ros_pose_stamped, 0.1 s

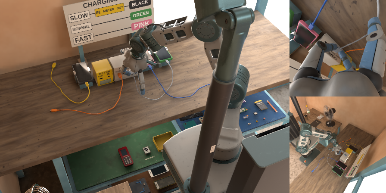R 548 158 84, 37 2 -93, -7 100 0, 12, tips 0 -15 157, 109 0 149, 0 17 157, -109 0 149. Base. Camera -489 534 1123, 62 -26 -74, -38 -92 0
pose: {position: {x: 0.5482, y: 0.1578, z: 0.0838}, orientation: {x: -0.034, y: 0.982, z: 0.004, w: 0.188}}
gripper: {position: 0.0123}
thumb: {thumb_x: 0.0000, thumb_y: -0.0147, thumb_z: 0.1574}
index: {index_x: 0.1093, index_y: 0.0000, index_z: 0.1490}
middle: {middle_x: 0.0000, middle_y: 0.0165, middle_z: 0.1574}
ring: {ring_x: -0.1095, ring_y: 0.0000, ring_z: 0.1491}
base: {forward: 0.0000, left: 0.0000, turn_left: 0.000}

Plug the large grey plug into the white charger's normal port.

pose: {position: {x: 0.5559, y: 0.1639, z: 0.0628}, orientation: {x: -0.010, y: 0.982, z: 0.000, w: 0.188}}
gripper: {position: 0.0000}
thumb: {thumb_x: 0.0000, thumb_y: -0.0118, thumb_z: 0.1561}
index: {index_x: 0.1095, index_y: 0.0000, index_z: 0.1489}
middle: {middle_x: 0.0000, middle_y: 0.0112, middle_z: 0.1550}
ring: {ring_x: -0.1101, ring_y: 0.0000, ring_z: 0.1490}
base: {forward: 0.0001, left: 0.0000, turn_left: 0.000}
